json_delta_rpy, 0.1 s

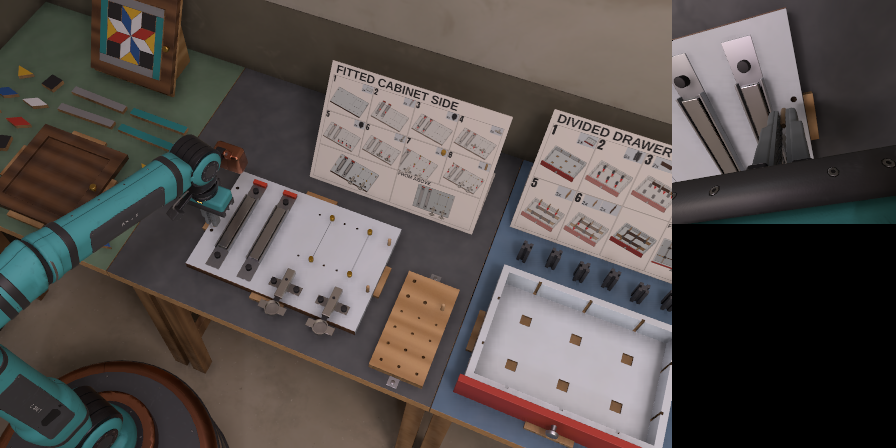R 506 -221 74, 0 -1 -100, 20 98 -1, 6. Camera -249 -678 1425, 51 11 -85, 21 -98 -1

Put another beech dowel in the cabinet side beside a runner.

{"arm": {"position": {"x": 0.2, "y": 1.0, "z": -4.1}, "grip": 0.00}}
